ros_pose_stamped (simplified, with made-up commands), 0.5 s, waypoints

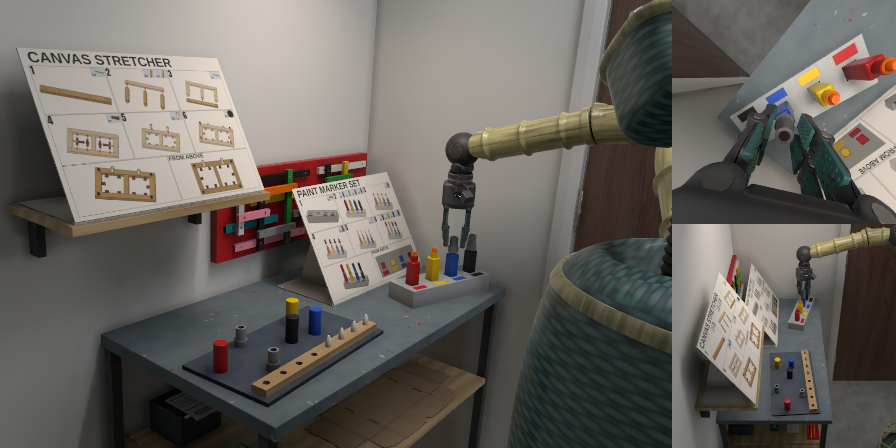R 762 -557 946, -1 -1 -100, 81 59 -1, 30. Base. Camera -167 715 1368, 71 -65 -25, -66 -75 5
pose: {position: {x: 0.7616, y: -0.5574, z: 0.9463}, orientation: {x: -0.451, y: -0.892, z: 0.005, w: 0.004}}
gripper: {position: 0.0298}
base: {forward: 0.0000, left: 0.0000, turn_left: 0.000}

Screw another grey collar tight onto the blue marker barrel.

pose: {position: {x: 0.7620, y: -0.5564, z: 0.9467}, orientation: {x: -0.081, y: -0.997, z: 0.002, w: 0.004}}
gripper: {position: 0.0000}
base: {forward: 0.0001, left: 0.0000, turn_left: 0.000}
